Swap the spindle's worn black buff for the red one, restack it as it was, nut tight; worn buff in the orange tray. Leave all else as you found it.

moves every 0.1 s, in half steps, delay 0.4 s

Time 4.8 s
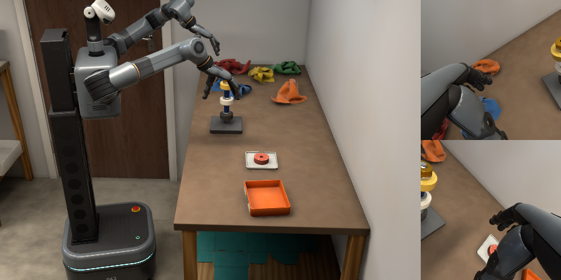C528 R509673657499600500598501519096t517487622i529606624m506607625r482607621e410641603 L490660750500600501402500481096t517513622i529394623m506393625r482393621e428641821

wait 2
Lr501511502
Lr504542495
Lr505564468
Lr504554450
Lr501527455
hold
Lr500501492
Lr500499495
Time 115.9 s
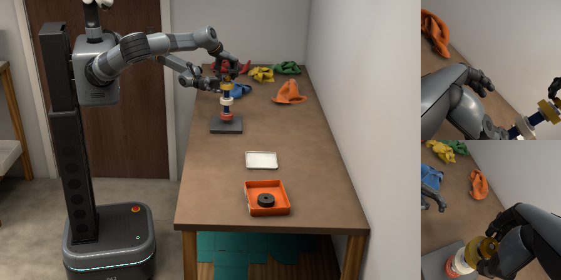C528 R515673706500600498576501565041t517518624i526576624m506576624r487540567e438615622 L507699743527501404404500473067t516496623i527411625m506411624r487459566e406682837

R499498503499402503500
R500498504499400503500
R501500502499406503500e560524574
R500502500499420503500
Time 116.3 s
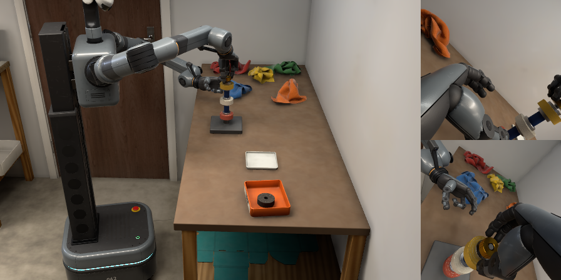C528 R516673705502600499529500596041t517518624i526576624m506576624r487540567e444623622 L507699743527501404404500473067t516496623i527411625m506411624r487459566e406682837

R498500501498440501500
R497500499497470502500
hold
hold
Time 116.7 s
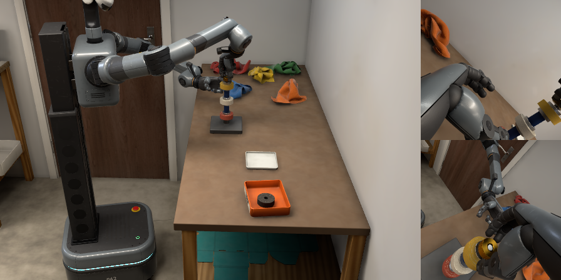C528 R516673705501600500457500590041t517518624i526576624m506576624r487540567e457629634 L507699743527501404404500473067t516496623i527411625m506411624r487459566e406682837

hold
Rt500504500i500497500m500496500
Rt500505500i500496500m500495500
hold
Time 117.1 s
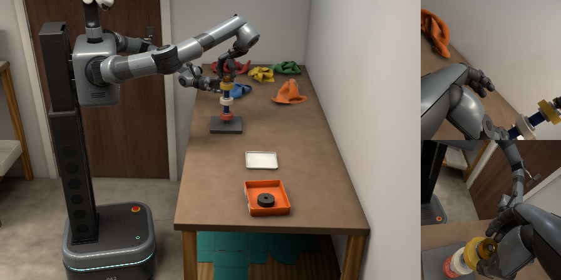C528 R516673706501600500434500575041t517518624i526576624m506576624r487540567e462631642 L507699743527500404404500473067t516496623i527411625m506411624r487459566e406682837

Rt500504500i500496500m500495500
Rt500504500i500496500m500495500
Rt500504500
Rt500504500i500497501m500501500
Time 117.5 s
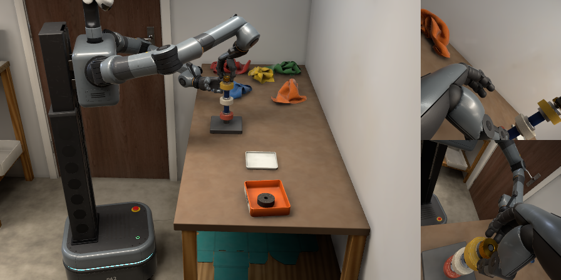C528 R516673705500600500434500575036t517521624i526574624m506573624r487540567e462631642 L507699743527500404404500473067t516496623i527411625m506411624r487459566e406682837

Rt500499500i500497501
Ri500496500
Rt500507499i500497499m500495499r500500499
Rt501515497i500494498m500492498r500500497
Rt501512497i500496498m500494498
R500500500502508499500t501512497i500495498m500494498r500500497
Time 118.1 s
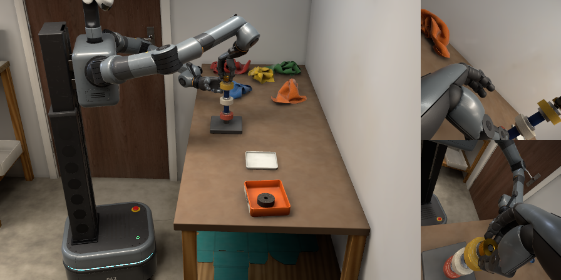C528 R516673705500600500434500575029t517524624i525568625m506570625r487540567e462631642 L507699743527500404404500473067t516496623i527411625m506411624r487459566e406682837

R500500500502528499500t501513497i500494499m500493498r500500497e484490473
R498500501500552500500t501514497i499493499r500500497
R498500501501576502500t501515496r500500497
R500500500501592502500t501516496i499492498m500492498r500500497e445476431
R500500500500598500500t502518495m500491497
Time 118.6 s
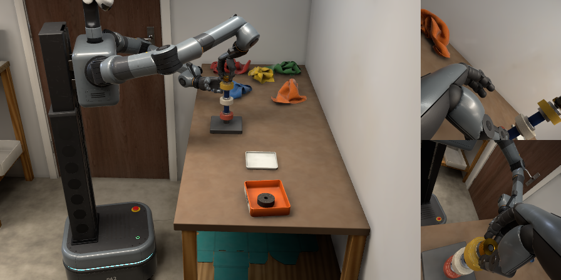C528 R516673705501600500436500577026t517526624i525568624m506569624r487540564e461631641 L507699743527500404404500473067t516496623i527411625m506411624r487459566e406682837

R500502500502598499500t502520494i499490497m500489496r500501497
R500502500503592501500e449476461
R500502500503588501500
R500502500500586500500r500501499
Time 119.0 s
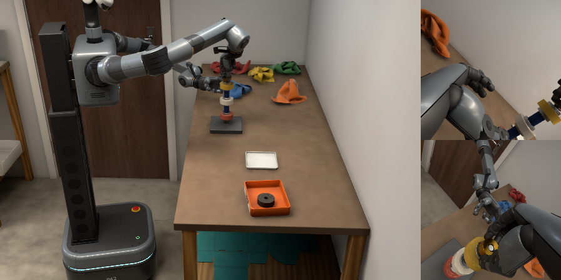C528 R516673705500600499485501599025t517526623i525568625m506569625r487540560e452627629 L507699743527501404404500473067t516496623i527411625m506411624r487459566e406682837

R499502498500586500500
R499502498500590500500
R499502498500598500500e511478526
R499502498500600500500
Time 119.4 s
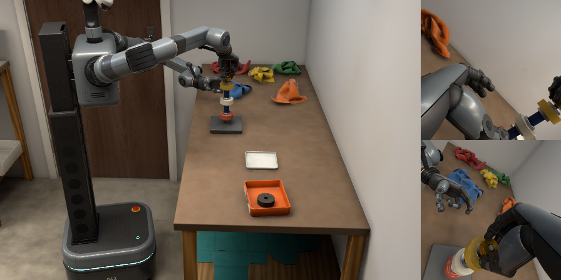C528 R515673706500600500553500585025t516527623i525567624m506568624r487541557e442622620 L507699743527500404404500473067t516496623i527411625m506411624r487459566e406682837

R499502498498600501500
R501502497498600501500e540470571
R501502497498602501500
R498502497498602501500e537474590
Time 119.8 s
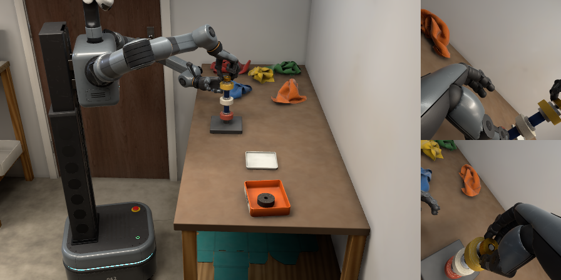C528 R515673706500600500595500532025t516527623i525568625m506569624r487542557e441618622 L507699743527500404404500473067t516496623i527411625m506411624r487459566e406682837

R498502497499600503500
R498502497499600503500
R498502497499600503500e523488593
R498504497499588503500e503474594
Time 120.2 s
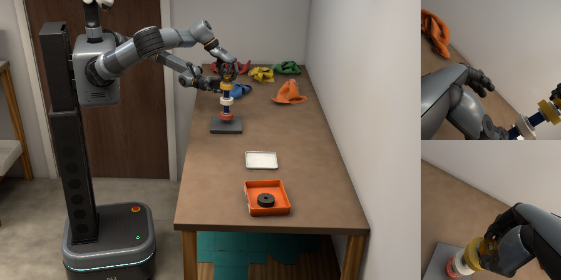C528 R516673706500600501590500457025t517527623i525568625m506569624r487542557e449612636 L507699744527500404404500473067t516496623i527411625m506411624r487459566e406682837

R496502498498574501500e493472586
R495502499498548501500e493482558
hold
R496502498501502502500
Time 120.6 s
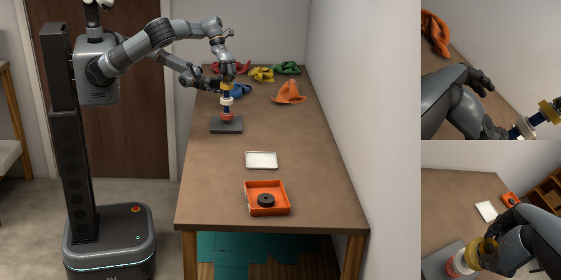C528 R516673706500600501536501407025t517527623i525567624m506568624r487542557e455609655 L507699744527500404404500473067t516496623i527411625m506411624r487459566e406682837

hold
R495502499t501519495i499492498m500492497r500501500
R495502499501496502500t501508498i500496499m500496499
R495502499501490502500t500499500i500501500m500501500r500499500
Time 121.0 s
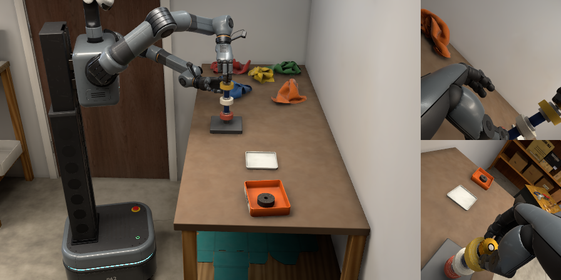C528 R516673706500600500499500400025t517526623i525567624m506568624r487542557e454605668 L507700744527500404404500473067t516496623i527411625m506411624r487459566e406682837

R495502499500476500500t500499500r500499500
R496502500500460500500t499499500i500502500m500502500
R497500499500438500500t499499500i500502500m500503500
R499500498500416500500t499497500i500503500m500504500e475486435
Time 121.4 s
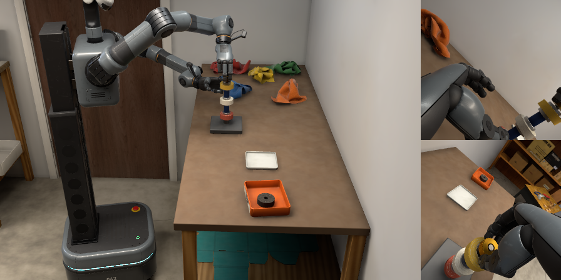C528 R516673706500600500500500400025t517526623i525567624m506568624r486543557e454605667 L507699743527500404404500473067t516496623i527411625m506411624r487459566e406682837

R499500498500406500500t499493500i501506500m500505500r500499504
R498498501500402500500t500495500i500505500r500498506
R498498501502400499500t500497500i500503500r500498506e468512407
R498500501502400499500m500502501r500500506
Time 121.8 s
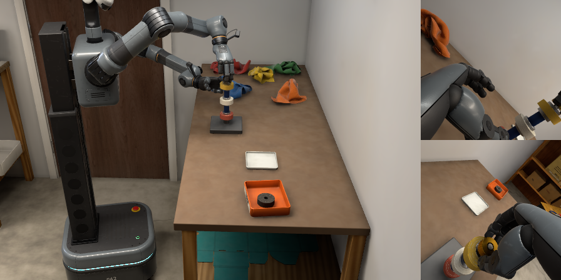C528 R516673706500600500530500405030t517524624i526570625m506570624r487542557e452604661 L507699743527500404404500473067t516496623i527411625m506411624r487459566e406682837

R497498499502400499500
R499500498502402499500e469534421
R501500497502404499500
R502498499502406499500r500500501
